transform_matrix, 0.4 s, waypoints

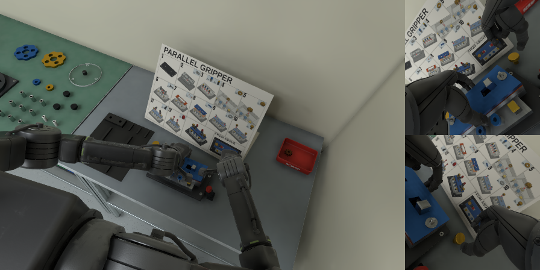R 480 -267 70, 0 0 -100, 99 12 0, 24, tips 13 14 104, 13 65 105, 6 37 62, -8 34 55, -18 32 50. L 455 -129 68, 0 3 -100, -99 15 0, 59, tips 13 -2 105, 19 -73 105, 5 -73 105, -9 -36 47, -18 -35 43. Base. Camera 70 -265 876, 53 11 -84, 28 -96 6
right matrix: -0.119 0.993 0.000 0.480 0.993 0.119 0.000 -0.267 0.000 0.000 -1.000 0.070; gripper: 0.024; thumb: 0.013 0.014 0.104; index: 0.013 0.065 0.105; middle: 0.006 0.037 0.062; ring: -0.008 0.034 0.055; little: -0.018 0.032 0.050
left matrix: -0.149 -0.989 0.003 0.455 -0.988 0.149 0.031 -0.129 -0.031 0.001 -1.000 0.068; gripper: 0.059; thumb: 0.013 -0.002 0.105; index: 0.019 -0.073 0.105; middle: 0.005 -0.073 0.105; ring: -0.009 -0.036 0.047; little: -0.018 -0.035 0.043
base: 0.000 0.000 0.000

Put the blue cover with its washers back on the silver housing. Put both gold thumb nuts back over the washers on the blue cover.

right matrix: -0.119 0.993 0.000 0.480 0.993 0.119 -0.001 -0.266 -0.001 0.000 -1.000 0.070; ring: -0.008 0.034 0.054
left matrix: -0.149 -0.989 0.003 0.456 -0.988 0.149 0.031 -0.129 -0.031 0.002 -1.000 0.107; gripper: 0.069; thumb: 0.012 0.001 0.105; index: 0.019 -0.079 0.105; middle: 0.005 -0.079 0.105; ring: -0.009 -0.035 0.051; little: -0.017 -0.033 0.047
